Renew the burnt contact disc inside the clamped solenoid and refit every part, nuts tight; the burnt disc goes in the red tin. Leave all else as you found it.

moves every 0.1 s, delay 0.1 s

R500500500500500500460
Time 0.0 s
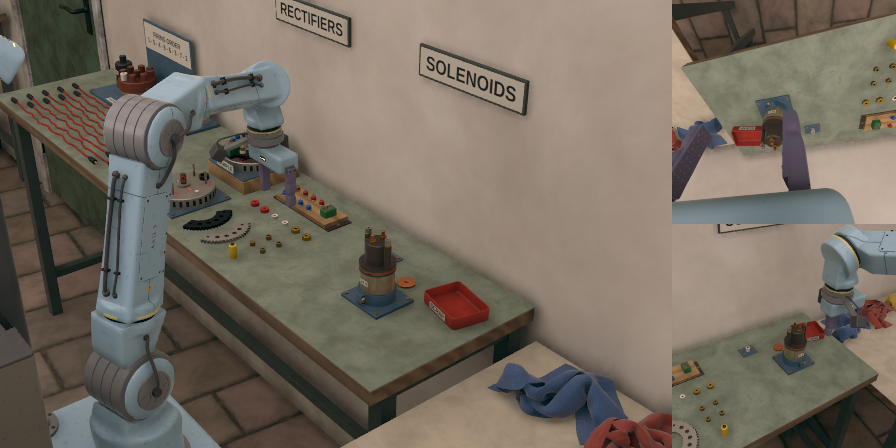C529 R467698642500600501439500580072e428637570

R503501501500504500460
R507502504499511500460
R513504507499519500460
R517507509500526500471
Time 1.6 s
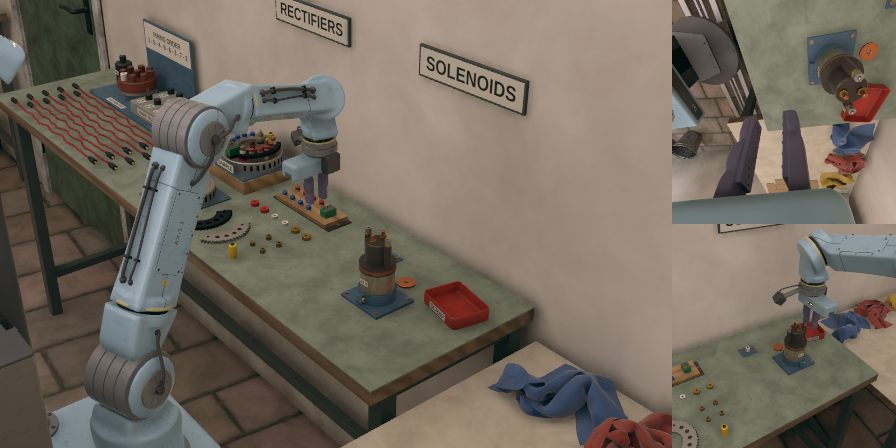C529 R492709654500600500579500561022e441646590

R517509506500533500500
R516508507500532500500
R517508507500533500500
R518509506500533499500
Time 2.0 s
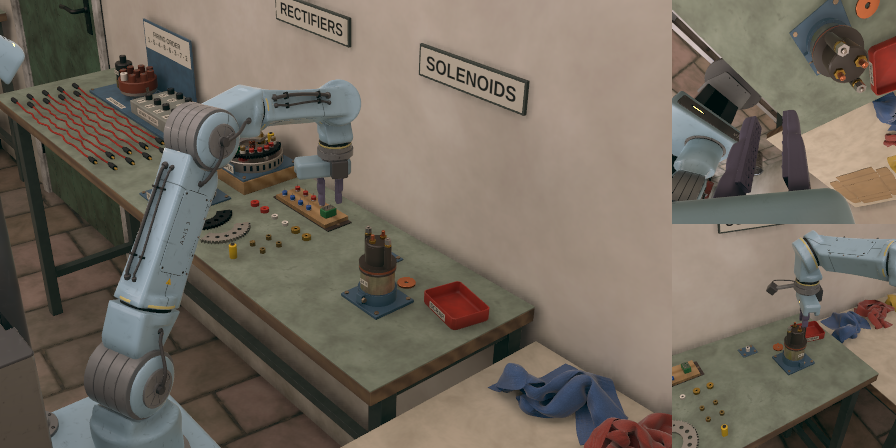C529 R500713657500600500599500516022e445650596

R517509505500532499500
R517509506500532500500
R518510506500534500500
R518510506500534499500
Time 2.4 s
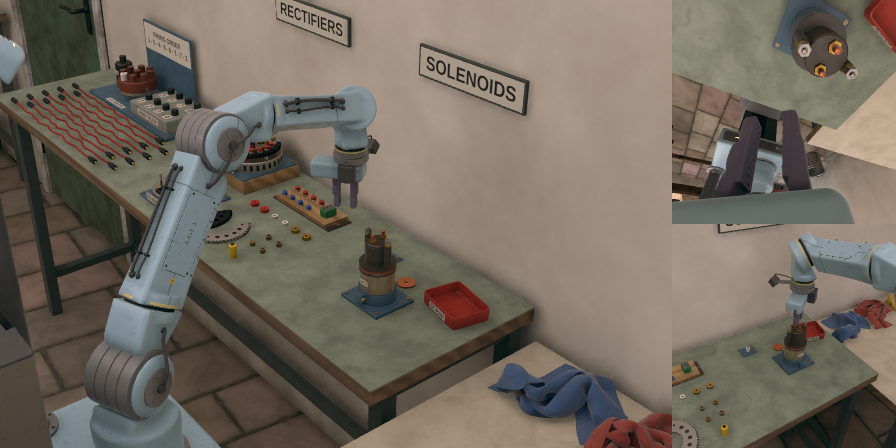C529 R507716659500600500594500467022e448656603

R517510506500531499500
R516510506501528500500
R514510505500523500500
R510508504500517499500
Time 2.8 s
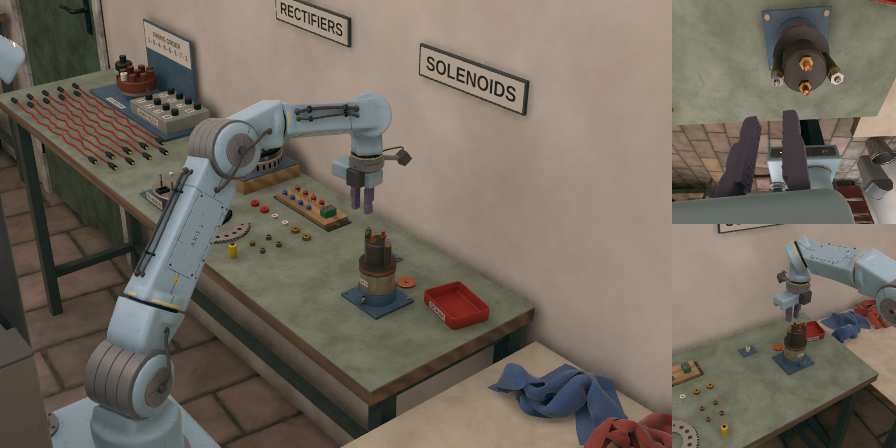C529 R515721662499600500570500428022e452662609

R505508503500510499500
R502508500
R500506499
R500503500
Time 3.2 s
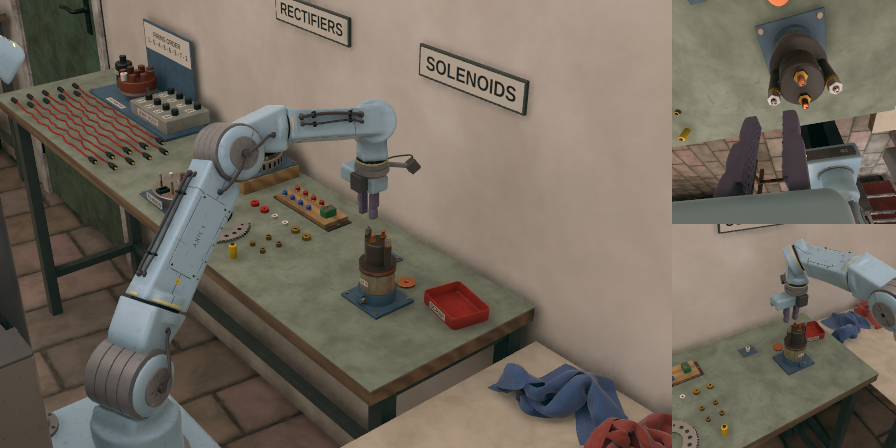C529 R517724663500600500560500420022e453665612

hold
hold
R500499500500499500500
R500499500500494500500
R501500501501487500500
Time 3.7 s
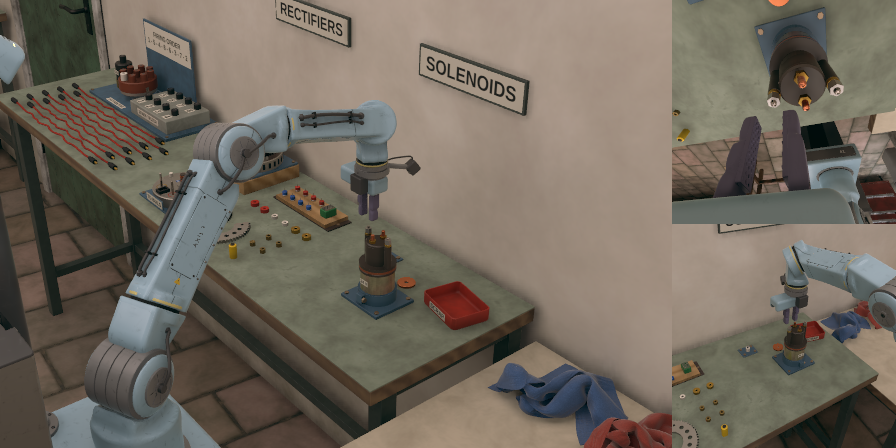C529 R517725663500600500561500421022e453665612

R501502502501478501500
R501505502500471501500
R502506502500469500500
R501506503500467500500
